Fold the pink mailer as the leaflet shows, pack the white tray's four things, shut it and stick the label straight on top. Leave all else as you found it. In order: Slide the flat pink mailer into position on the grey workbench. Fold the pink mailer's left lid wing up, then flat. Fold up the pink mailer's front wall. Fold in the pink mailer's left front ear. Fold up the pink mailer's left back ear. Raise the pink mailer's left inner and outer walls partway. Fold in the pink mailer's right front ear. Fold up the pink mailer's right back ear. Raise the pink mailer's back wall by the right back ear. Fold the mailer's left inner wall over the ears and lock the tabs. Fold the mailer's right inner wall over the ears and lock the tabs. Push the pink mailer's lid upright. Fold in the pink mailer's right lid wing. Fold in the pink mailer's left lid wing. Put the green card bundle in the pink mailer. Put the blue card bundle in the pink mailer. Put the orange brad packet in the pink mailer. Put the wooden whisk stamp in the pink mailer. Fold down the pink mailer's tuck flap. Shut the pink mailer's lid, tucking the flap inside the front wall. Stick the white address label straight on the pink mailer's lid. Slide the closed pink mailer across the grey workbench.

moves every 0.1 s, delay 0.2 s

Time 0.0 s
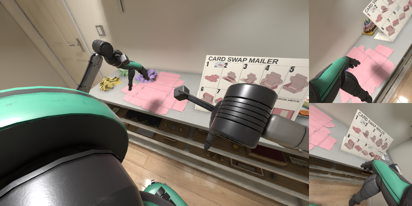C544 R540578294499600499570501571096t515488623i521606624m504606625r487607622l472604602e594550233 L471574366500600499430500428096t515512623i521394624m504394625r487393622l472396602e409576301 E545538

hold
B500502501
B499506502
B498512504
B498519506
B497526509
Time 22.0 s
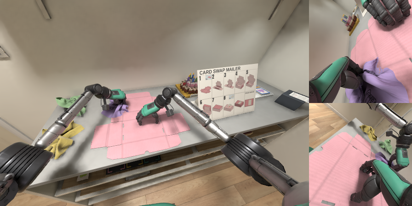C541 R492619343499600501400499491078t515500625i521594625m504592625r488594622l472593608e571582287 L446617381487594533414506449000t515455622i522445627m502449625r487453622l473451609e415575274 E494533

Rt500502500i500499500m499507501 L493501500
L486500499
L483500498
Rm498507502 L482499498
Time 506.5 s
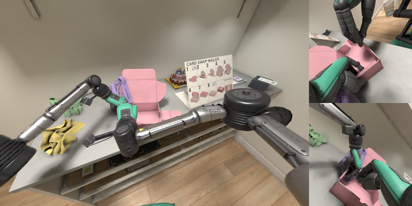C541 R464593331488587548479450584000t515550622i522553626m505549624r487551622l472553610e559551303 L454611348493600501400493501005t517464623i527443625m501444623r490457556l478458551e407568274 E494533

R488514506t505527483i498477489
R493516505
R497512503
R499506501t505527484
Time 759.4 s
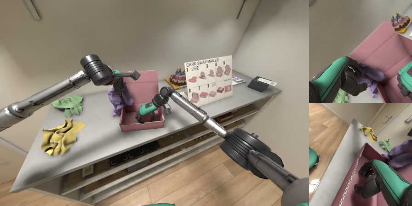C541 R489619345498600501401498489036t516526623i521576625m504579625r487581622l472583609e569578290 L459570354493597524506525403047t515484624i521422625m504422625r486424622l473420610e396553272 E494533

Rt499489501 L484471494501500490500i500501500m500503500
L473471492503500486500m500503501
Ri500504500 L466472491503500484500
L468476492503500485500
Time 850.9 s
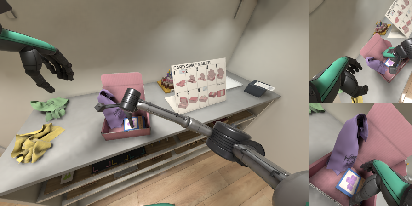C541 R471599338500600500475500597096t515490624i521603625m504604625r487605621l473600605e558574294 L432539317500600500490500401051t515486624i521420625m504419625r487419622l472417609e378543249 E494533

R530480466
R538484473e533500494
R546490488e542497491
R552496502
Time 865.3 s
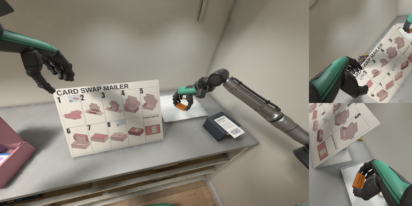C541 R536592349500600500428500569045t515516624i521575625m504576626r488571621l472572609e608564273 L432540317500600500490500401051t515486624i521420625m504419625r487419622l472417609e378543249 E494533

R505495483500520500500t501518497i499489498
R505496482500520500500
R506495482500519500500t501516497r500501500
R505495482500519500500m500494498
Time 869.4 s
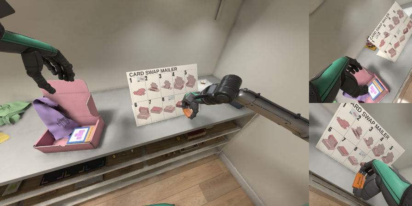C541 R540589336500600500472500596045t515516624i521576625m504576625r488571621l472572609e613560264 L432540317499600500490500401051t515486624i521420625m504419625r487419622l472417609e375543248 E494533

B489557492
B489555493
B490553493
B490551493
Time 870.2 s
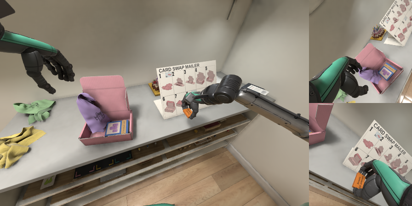C541 R540589336500600500472500596045t515516624i521576625m504576625r488571621l472572609e614560265 L432540317500600500490500401051t515486624i521420625m504419625r487419622l472417609e376543248 E494533

B493533495
B494528496
B495523497
B497519498
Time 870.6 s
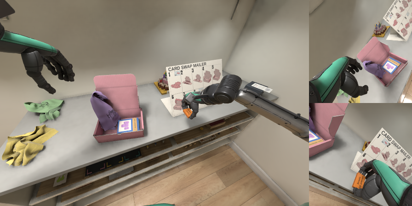C541 R540589336500600500472500596045t515516624i521576625m504576625r488571621l472572609e615559265 L432540317500600500490500401051t515486624i521420625m504419625r487419622l472417609e377543248 E494533

B498514498
B498508499
hold
hold
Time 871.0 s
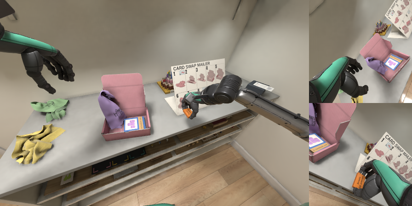C541 R540589336500600500472500596045t515516624i521576625m504576625r488571621l472572609e616560265 L432540317500600500490500401051t515486624i521420625m504419625r487419622l472417609e378543248 E494533

hold
hold
hold
hold
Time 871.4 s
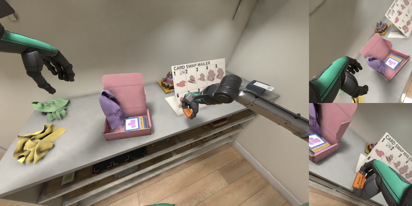C541 R540589336500600500472500596045t515516624i521576625m504576625r488571621l472572609e615560265 L432540317499600500490500401051t515486624i521420625m504419625r487419622l472417609e378543249 E494533

hold
hold
hold
hold
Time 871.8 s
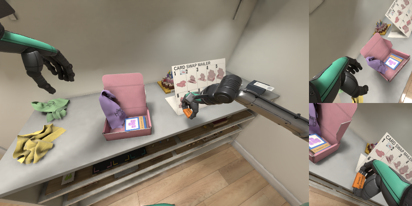C541 R540589336500600500472500596045t515516624i521576625m504576625r488571621l472572609e616560265 L432540317499600500490500401051t515486624i521420625m504419625r487419622l472417609e378543249 E494533

hold
R486500498500498500500
R472500497500497500500
R457501496500496500500
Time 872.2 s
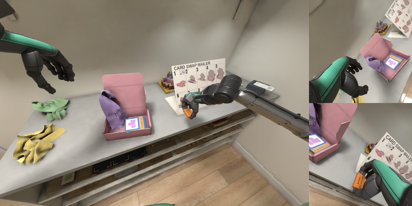C541 R538589336500600500471500596045t515516624i521576625m504576625r488571621l472572609e615560266 L432540317499600500490500401051t515486624i521420625m504419625r487419622l472417609e378543249 E494533

R449501495500495500500
R444501494500493500500
R443501494500493500500
R443501494500494500500
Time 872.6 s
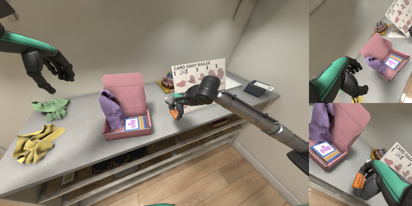C541 R518589334500600500464500593045t515516624i521576625m504576625r488571621l472572609e601569278 L432540317499600500490500401051t515486624i521420625m504419625r487419622l472417609e378543249 E494533

R443501493500494500500
R443501494501493501500e457504522
R445502495501493501500e458501519
R451505501500495500500
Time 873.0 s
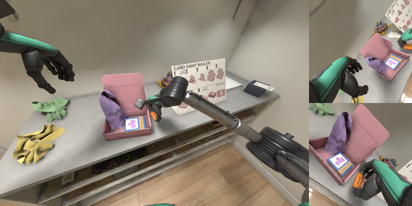C541 R494590331500600500455500589045t515516624i521576625m504576625r488571621l472572609e582573288 L432540317499600500490500401051t515486624i521420625m504419625r487419622l472417609e378543249 E494533

R460510508500496500500
R475517519
R489523525501499501500
R499529521
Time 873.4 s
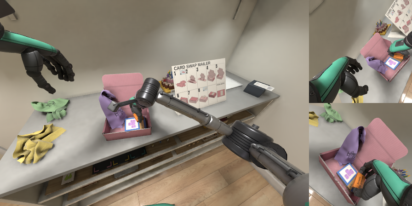C541 R478594334501600500450501586045t515516624i521576625m504576625r488571621l472572609e568573293 L432540317499600500490500401051t515486624i521420625m504419625r487419622l472417609e378543249 E494533

R502531513
R503528506
R502523503
R501520501
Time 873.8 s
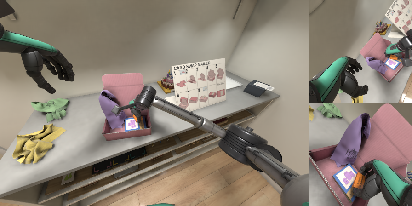C541 R477606340500600500450500586045t515516624i521576625m504576625r488571621l472572609e568577291 L432540317499600500490500401051t515486624i521420625m504419625r487419622l472417609e378543249 E494533

R501517501
R501510500
hold
hold
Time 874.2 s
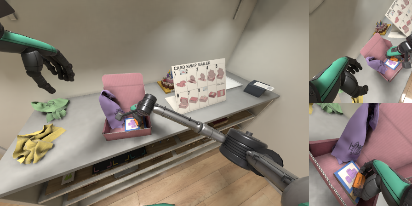C541 R477613341500600500450500586045t515516624i521576625m504576625r488571621l472572609e568579289 L432540317499600500490500401051t515486624i521420625m504419625r487419622l472417609e378543249 E494533

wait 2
R500500500t500514498i500491499m501495499
Rt500505500i500497500m500498500
Rt500499500i500501500m500501500l500501500
R500500500t500499500i500501500r500502500l500502500
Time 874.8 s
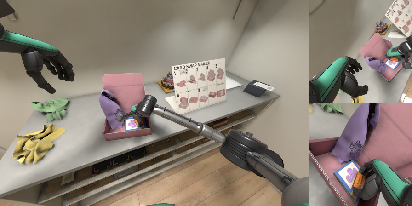C541 R477613341500600500450500586046t515515624i521576626m504577625r488571621l472572609e569579289 L432540317499600500490500401051t515486624i521420625m504419625r487419622l472417609e378543249 E494533

Rt500499500i500502500m500502500r500503500l500503500
Rt500498500i500502500m500502500r500503500l500503500
Rt500495500i500505500m500505500r500507500l500507500
Rt500494500i500507500m500506500r500512500l500512500
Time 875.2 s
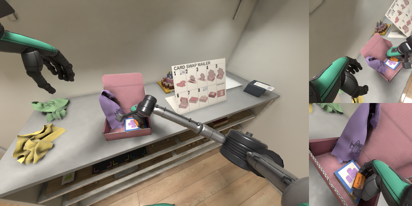C541 R477613341500600500450500586050t515513625i521578626m504579625r488574621l472575610e569579289 L432540317499600500490500401051t515486624i521420625m504419625r487419622l472417609e378543249 E494533

Rt500496500
R500499499l500506500
Rl500502500
hold
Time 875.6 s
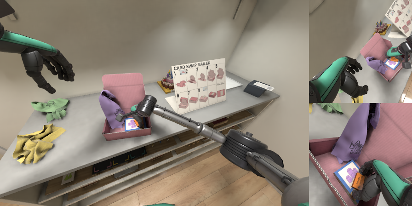C541 R477613341500600500450500586062t515508625i521585626m504585625r488585621l472587610e569579289 L432540317499600500490500401051t515486624i521420625m504419625r487419622l472417609e378543249 E494533

hold
R500490500t500501500
R500480500e501491506
R500473500
R501472498
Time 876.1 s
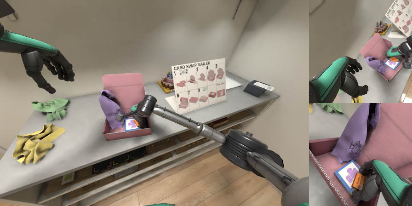C541 R477611341500600500450500586062t515508625i521585626m504585625r488585621l472588610e568578290 L432540317499600500490500401051t515486624i521420625m504419625r487419622l472417609e378543249 E494533

R502470489
R504468479
R509470467
R516474462499501500500
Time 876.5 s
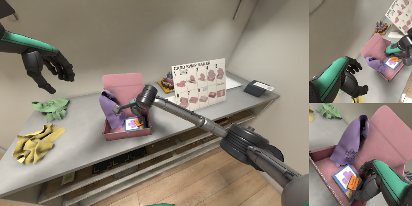C541 R478599338500600501450500586061t515509625i521585626m504585625r488586621l472588610e569574292 L432540317499600500490500401051t515486624i521420625m504419625r487419622l472417609e378543249 E494533

R531483473499503500500
R546491490499505500500e539496488
R556497503499506499500
R558499509499507499500
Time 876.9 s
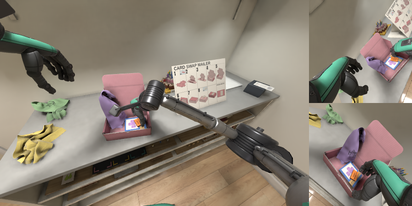C541 R487589326499600501452499588061t515509625i521585626m504585625r488586621l472588610e580574289 L432540317500600500490500401051t515486624i521420625m504419625r487419622l472417609e378543249 E494533

R558499511500507500500
R558499511500507500500
R557499510499506499500
R555500510499506499500
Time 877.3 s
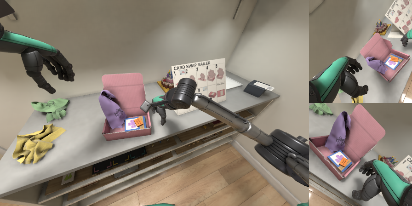C541 R511589330499600501461499592061t515509625i521585626m504585625r488586621l472588610e599570279 L432540317500600500490500401051t515486624i521420625m504419625r487419622l472417609e378543248 E494533

R549500509500506500500
R541499508500505500500e527480477
R530499506500504499500e519483484
R521499504
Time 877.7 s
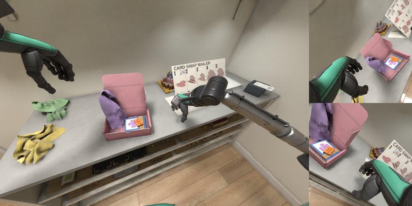C541 R532589334499600500469500595061t515509625i521585626m504585625r488586621l472588610e613563268 L432540317500600500490500401051t515486624i521420625m504419625r487419622l472417609e378543249 E494533

R510500502500501500500
hold
R500500500
hold
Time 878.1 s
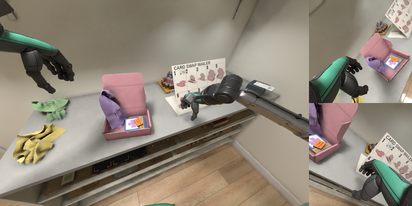C541 R540588335500600500472500596061t515509625i521585626m504585625r488586621l472588610e616559265 L432540317499600500490500401051t515486624i521420625m504419625r487419622l472417609e378543249 E494533

hold
B501496500
B502490501
B504482503
B505475504
B507467504
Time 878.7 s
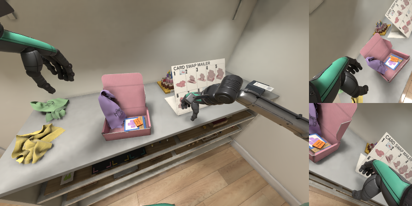C541 R540588336500600500472500596061t515509625i521585626m504585625r488586621l472588610e618559266 L432540317500600500490500401051t515486624i521420625m504419625r487419622l472417609e380543249 E494533

B508460505
B509454506
B510448507
B512443507
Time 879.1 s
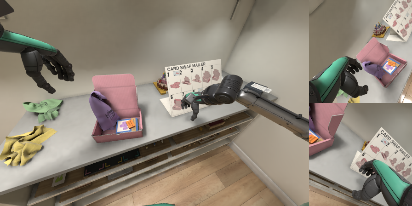C541 R540588336500600500472500596061t515509625i521585626m504585625r488586621l472588610e619559266 L432540317500600500490500401051t515486624i521420625m504419625r487419622l472417609e381543249 E494533

B513438508
B514434508
B514431509
B515429509
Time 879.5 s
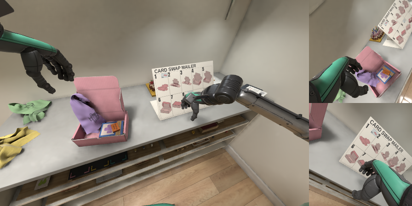C541 R540588336500600500472500596061t515509625i521585626m504585625r488586621l472588610e620559266 L432540317500600500490500401051t515486624i521420625m504419625r487419622l472417609e382543249 E494533

B515427509
B516426510
B516426510
B515427509
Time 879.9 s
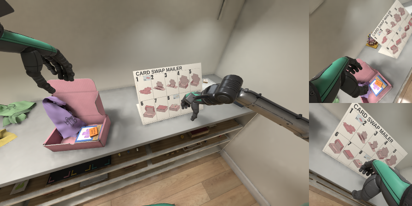C541 R540588336500600500472500596061t515509625i521585626m504585625r488586621l472588610e620559267 L432540317500600500490500401051t515486624i521420625m504419625r487419622l472417609e382543249 E494533

B514429509
B514432509
B514435508
B513438508
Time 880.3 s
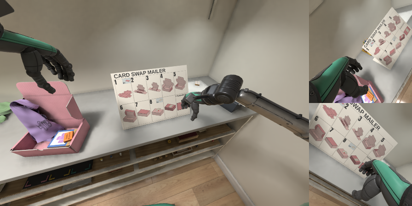C541 R540589335500600500472500596061t515509625i521585626m504585625r488586621l472588610e619559266 L432540317499600500490500401051t515486624i521420625m504419625r487419622l472417609e381543249 E494533

B512443507
B511449507
B509455506
B508461505
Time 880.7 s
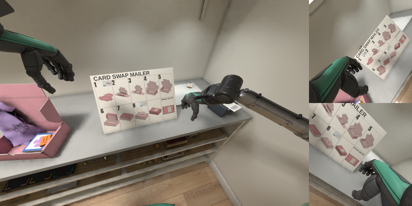C541 R540589335500600500472500596061t515509625i521585626m504585625r488586621l472588610e617559266 L432540317499600500490500401051t515486624i521420625m504419625r487419622l472417609e380543249 E494533

B506468504
B505476503
B503483502
B502491501
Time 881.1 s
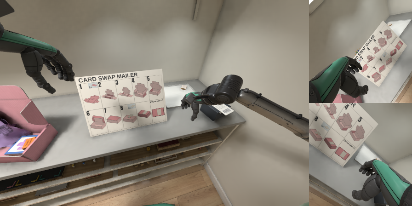C541 R540589335500600500472500596061t515509625i521585626m504585625r488586621l472588610e616559265 L432540317499600500490500401051t515486624i521420625m504419625r487419622l472417609e378543249 E494533

B503496502
B508496506
B515492513
B523489520
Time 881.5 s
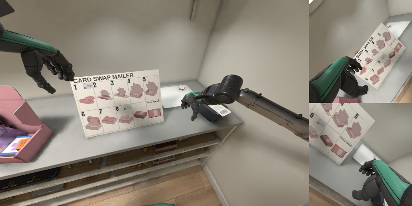C541 R540588336500600500472500596061t515509625i521585626m504585625r488586621l472588610e616559266 L432540317499600500490500401051t515486624i521420625m504419625r487419622l472417609e378543249 E494533

B530486525
B536483529
B538482532
B538482532
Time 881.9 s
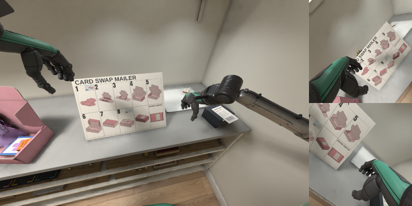C541 R540588336500600500472500596061t515509625i521585626m504585625r488586621l472588610e616559268 L432540317499600500490500401051t515486624i521420625m504419625r487419622l472417609e378543250 E494533

B536483530
B533485527
R500499499 B527488523
B519490517
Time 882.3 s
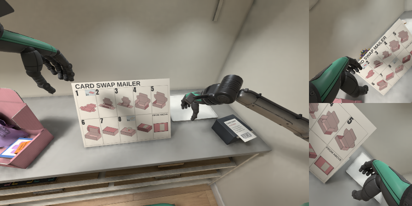C541 R540589335500600500472500596061t515509625i521585626m504585625r488586621l472588610e616559267 L432540317499600500490500401051t515486624i521420625m504419625r487419622l472417609e378543249 E494533

B511494509
hold
hold
hold
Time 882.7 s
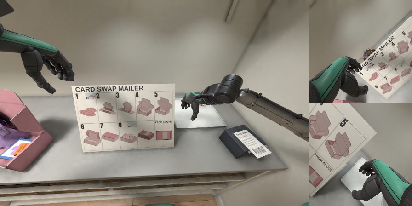C541 R540589335500600500472500596061t515509625i521585626m504585625r488586621l472588610e616559264 L432540317499600499490499401051t515486624i521420625m504419625r487419622l472417609e378543248 E494533

hold
hold
hold
hold
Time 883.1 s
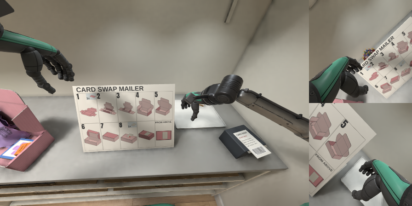C541 R540588335500600500472500596061t515509625i521585626m504585625r488586621l472588610e616559265 L432540317499600500490500401051t515486624i521420625m504419625r487419622l472417609e378543249 E494533

hold
R506501510500498500500t500501500r500498500l500498500
R513503522500495500500t501510500i500495500m500497500
R519505534500493500500t500502500i500498500m500498500l500500499
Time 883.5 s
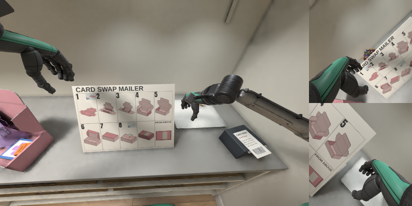C541 R540588336500600500471500596061t515509625i521585626m504585625r488585621l472587610e616559265 L432540317499600500490500401051t515486624i521420625m504419625r487419622l472417609e378543249 E494533

R523506541500491500500t500508499i500496499m500497499l500500499
R527508544501489499500t500497500i500501500m500499500
R530508543502488498500t500497500i500501500
R531509539503487496500m500501500
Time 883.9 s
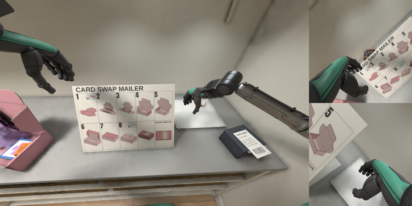C541 R548591350500600500461500592051t515515624i521581625m504582625r488584621l472586609e614560268 L432540317499600500490500401051t515486624i521420625m504419625r487419622l472417609e378543249 E494533

R531508536504486495500
R531509533505486495500
R532509531506486495500
R532509530506485494500
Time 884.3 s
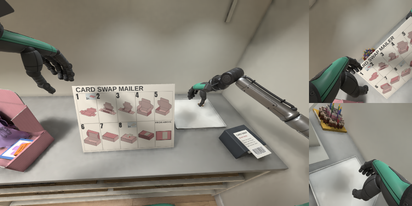C541 R561595367505600504444500583056t515512624i521583625m504583625r488584621l472586609e610561273 L432540317499600500490500401051t515486624i521420625m504419625r487419622l472417609e378543249 E494533

R533509530506485494500
R531509530505485494500
R529508528505486494500
R523506522504489495500
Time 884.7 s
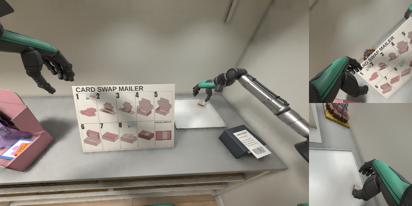C541 R574599380510599513427498569056t515511624i521583625m504583625r488584621l472586609e604562279 L432540317499600500490500401051t515486624i521420625m504419625r487419622l472417609e378543249 E494533

R517504515503492496500
R509502508
R503501503501498499500
R501500500
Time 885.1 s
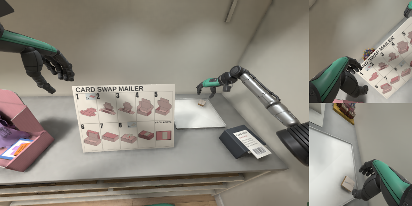C541 R583601388513597519418500557056t515511624i521583625m504583625r488584621l472586609e599560285 L432540317499600500490500401051t515486624i521420625m504419625r487419622l472417609e378543249 E494533

hold
R500501499t500502500i500498500m500498500r500497500l500498500
R500511498t500506500i500497500m500499500
R500521497t500501500i500498500m500498500
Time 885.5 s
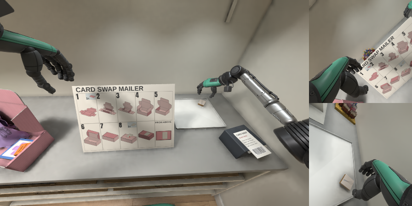C541 R583602389514597520417500556056t515512624i521582625m504582625r488583621l472585609e599560285 L432540317499600500490500401051t515486624i521420625m504419625r487419622l472417609e378543249 E494533

R500527496
R500526497
R500521498
R500517499
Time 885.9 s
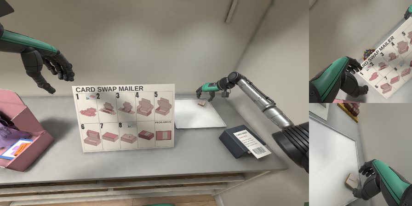C541 R583611387514597520418500557052t515513624i521580625m504581625r488581621l472584609e598564284 L432540317499600500490500401051t515486624i521420625m504419625r487419622l472417609e378543249 E494533

R500515499
R500514499
R500508500
R500502500
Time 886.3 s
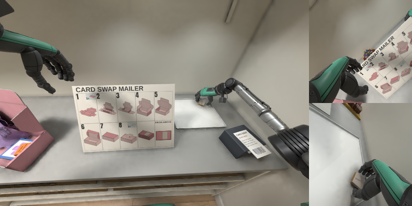C541 R583618387514597520417500557052t515513624i521580625m504581625r488581621l472584609e597566283 L432540317499600500490500401051t515486624i521420625m504419625r487419622l472417609e378543249 E494533

hold
hold
hold
hold
Rt500505500i500494500m500495500r500495500l500493500
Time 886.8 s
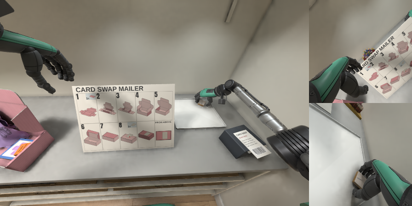C541 R583619387514597520418500557052t515513624i521580625m504581625r488581621l472584609e597566283 L432540317499600500490500401051t515486624i521420625m504419625r487419622l472417609e378543249 E494533

Rt500511500i500489500m500489500r500489500l500488500
Rt500505500i500498500m500499500r500495500l500495500
Rt501518496i500491498m500496499r500495500l500496500
Rt503532490i499484496m500492498r500497500l500497500
Rt504540484i499477494m501487497r500496500
